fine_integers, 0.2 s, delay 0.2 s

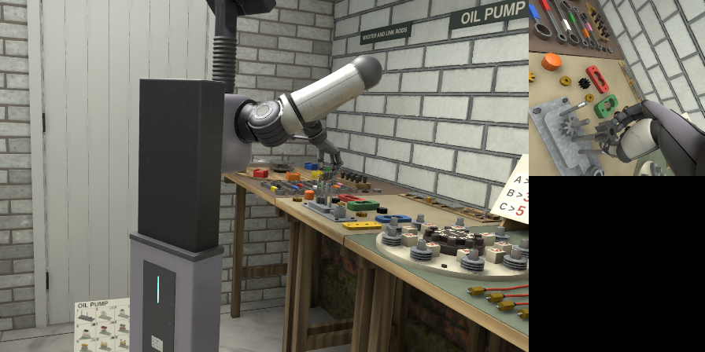R 421 -145 986, -4 -14 -99, 94 -33 0, 23, tips 12 23 104, 18 59 106, 3 58 105, -11 53 102. Base. Camera -897 -892 1203, 78 60 -16, 62 -79 6
42123,-14529,98601,24887,17650,-1738,2324,1195,2260,10400,1810,5854,10569,339,5834,10517,-1060,5312,10165,0,0,0

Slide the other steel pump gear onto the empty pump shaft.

41851,-14630,97898,24932,17602,-1812,826,1336,3751,9993,1758,4803,10322,343,5348,10378,-1062,5306,10167,15,-1,-1
